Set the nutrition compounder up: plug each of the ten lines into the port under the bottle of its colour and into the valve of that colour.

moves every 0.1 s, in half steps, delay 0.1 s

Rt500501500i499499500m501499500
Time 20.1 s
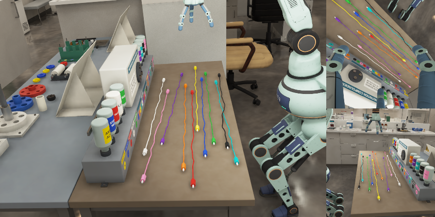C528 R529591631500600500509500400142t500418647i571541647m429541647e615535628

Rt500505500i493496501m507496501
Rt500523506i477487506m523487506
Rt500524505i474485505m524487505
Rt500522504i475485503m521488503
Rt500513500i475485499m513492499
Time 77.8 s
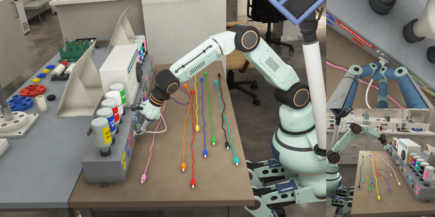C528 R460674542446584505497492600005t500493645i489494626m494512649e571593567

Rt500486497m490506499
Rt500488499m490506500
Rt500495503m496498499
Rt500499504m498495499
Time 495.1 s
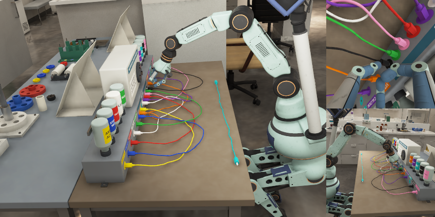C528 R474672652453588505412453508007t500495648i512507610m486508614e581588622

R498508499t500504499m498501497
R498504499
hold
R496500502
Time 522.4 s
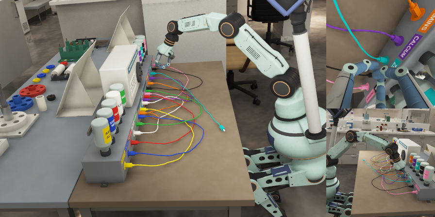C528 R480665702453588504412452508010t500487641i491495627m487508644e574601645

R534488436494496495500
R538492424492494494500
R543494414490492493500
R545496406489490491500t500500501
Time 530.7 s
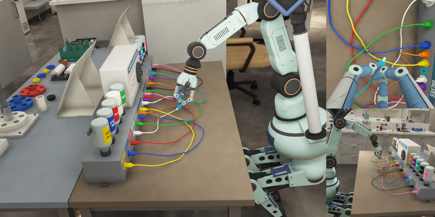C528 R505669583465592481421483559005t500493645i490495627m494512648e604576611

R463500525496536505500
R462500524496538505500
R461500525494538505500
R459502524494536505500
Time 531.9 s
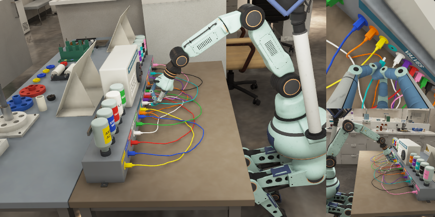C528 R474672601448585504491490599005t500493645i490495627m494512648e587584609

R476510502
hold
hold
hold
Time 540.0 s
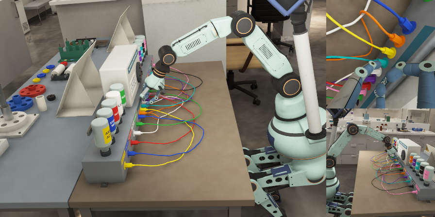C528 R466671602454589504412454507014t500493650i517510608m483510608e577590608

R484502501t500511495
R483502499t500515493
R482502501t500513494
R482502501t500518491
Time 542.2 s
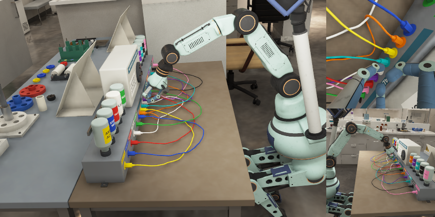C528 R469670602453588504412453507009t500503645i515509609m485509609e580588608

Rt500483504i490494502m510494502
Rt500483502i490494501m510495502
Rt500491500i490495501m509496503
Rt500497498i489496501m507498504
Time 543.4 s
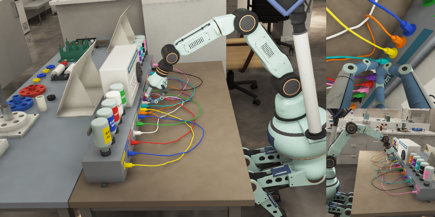C528 R469670602453588504412453507005t500486642i497496631m489506637e580588608

R511472499499500504500m496502506
R521462499m495503506
R531460499
R542458497t500500501
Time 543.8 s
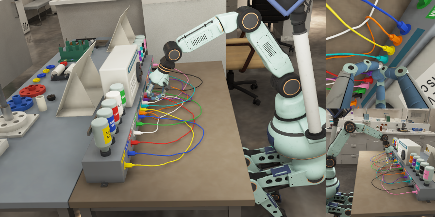C528 R471665601451587503413451507011t500487641i490494627m485508645e584585609

R555456494
R568454494500502497500
R578454494t500499500
R578456494t500499500
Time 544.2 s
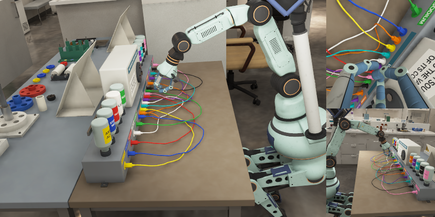C528 R483655600452587503413452508013t500487642i490494627m484509647e596579610

R575460494t500499501
R564466496t500499501
R556472495t500499501
R546484495500500497500t500499501
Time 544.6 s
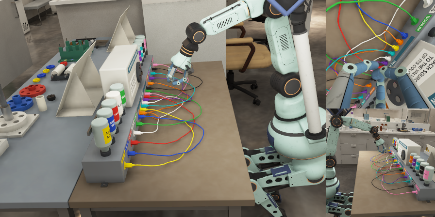C528 R497648599452588504413452508013t500486642i490494627m484509647e612574612

R534496496501498496500
R517502498t500499501
Rt500499501
Rt500498501
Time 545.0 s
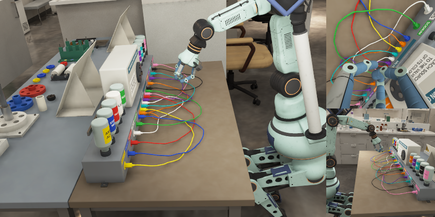C528 R506645598453588503412453507014t500485644i490494627m484509647e619573614

R499500502t500498501
Rm499500500
Rt500490504i509506509m492505503
Rt500472507i532519522m475514505
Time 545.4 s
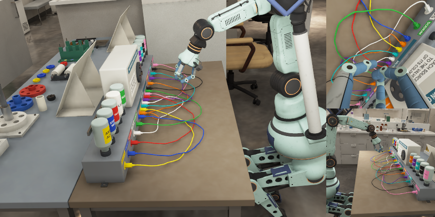C528 R506645599454588503412453507016t500482645i491494627m483509647e619573614

Rt500457506i553531523m465521504
Rt500453500i568539511m457525498
Rt500464495i546526501m467519495
Rt500479495i531518494
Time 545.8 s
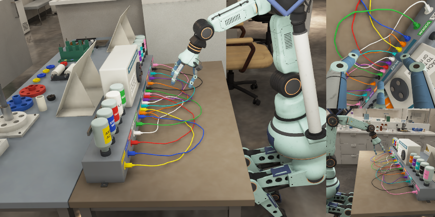C528 R506645599454588503412453507094t500440652i540523653m449529652e619573614

Rt500491497i514508495
Rt500496498m497502498
hold
hold
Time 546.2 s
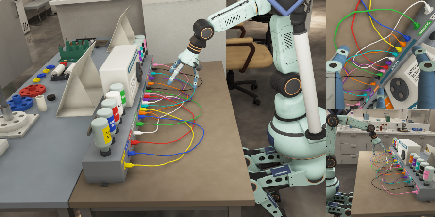C528 R506645599454588503412453507142t500419647i570540647m430540647e619573614

hold
hold
hold
hold
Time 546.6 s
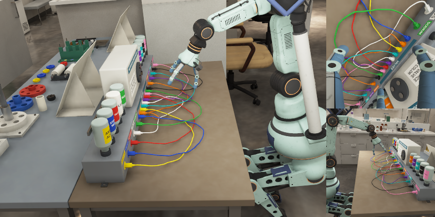C528 R506645599454588503412453507142t500418646i571541647m429541646e619573614

hold
hold
hold
hold
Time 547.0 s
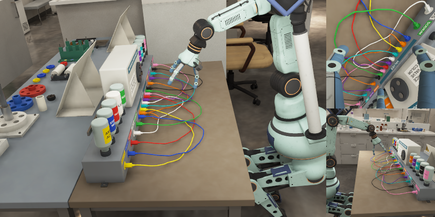C528 R506645599454588503412453507142t500418646i571541647m429541646e619573614

done
